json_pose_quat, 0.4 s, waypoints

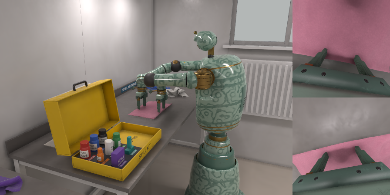R 594 7 18, 0 0 -100, -2 -100 0, 85. L 428 6 19, 0 0 -100, 1 -100 0, 86. Base. Camera -253 1681 667, 41 -86 -30, -90 -43 -1
{"right": {"position": [0.594, 0.007, 0.018], "rotation": [0.002, -1.000, 0.008, -0.001], "gripper": 0.085}, "left": {"position": [0.428, 0.006, 0.019], "rotation": [0.001, -1.000, -0.006, 0.001], "gripper": 0.086}, "base": [0.000, 0.000, 0.000]}

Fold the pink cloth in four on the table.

{"right": {"position": [0.594, 0.007, 0.013]}, "left": {"position": [0.428, 0.007, 0.014], "gripper": 0.083}}
